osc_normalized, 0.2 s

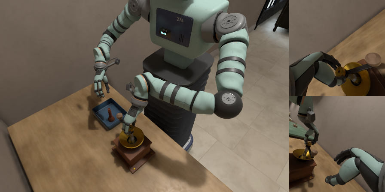R 409 -126 1062, 20 49 -85, 85 34 40, 46, tips 13 10 105, 20 69 106, 5 68 106. L 455 91 1033, 0 -1 -100, -98 -20 1, 27, tips 13 -20 104, 20 -60 105, 5 -60 105. Base. Camera 729 417 1653, -52 -47 -72, -66 75 -1

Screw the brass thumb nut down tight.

[0.001, -0.002, 0.000, 0.000, 0.000, 0.000, -0.14, 0.000, 0.000, 0.000, 0.000, 0.000, 0.000, 0.000, 0.000, 0.000, -0.002, -0.005, 0.003, 0.000, 0.002, 0.510, 0.49, -0.003, -0.001, 0.002, 0.000, 0.013, 0.000, 0.000, 0.015, 0.000, 0.000, 0.000, 0.000]
